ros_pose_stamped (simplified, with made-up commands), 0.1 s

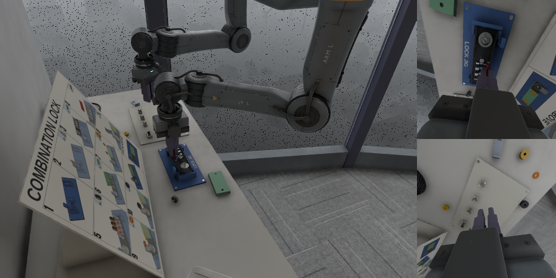R 345 -245 90, 0 0 -100, -78 -62 0, 11. L 337 35 48, 0 0 -100, 100 0 0, 4. Base. Camera 494 698 595, -31 -74 -60, -93 37 2
right_pose: {position: {x: 0.3455, y: -0.2447, z: 0.0901}, orientation: {x: -0.901, y: 0.435, z: -0.002, w: 0.001}}
right_gripper: {position: 0.0108}
left_pose: {position: {x: 0.3371, y: 0.0351, z: 0.0484}, orientation: {x: 0.708, y: 0.707, z: 0.000, w: 0.001}}
left_gripper: {position: 0.0036}
base: {forward: 0.0000, left: 0.0000, turn_left: 0.000}

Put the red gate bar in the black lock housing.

left_pose: {position: {x: 0.3371, y: 0.0351, z: 0.0463}, orientation: {x: 0.708, y: 0.706, z: 0.000, w: 0.001}}
left_gripper: {position: 0.0000}
base: {forward: -0.0001, left: 0.0002, turn_left: 0.000}
